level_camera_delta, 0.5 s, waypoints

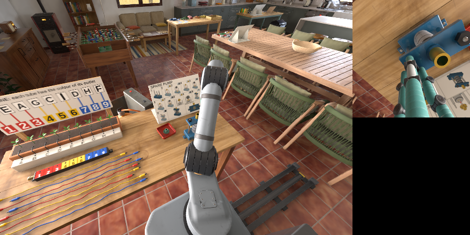R 190 633 676, 0 100 0, -81 0 -59, 26. Camera 806, 0 70 71, 100 0 0

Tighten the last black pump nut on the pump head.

R500500501500561500515
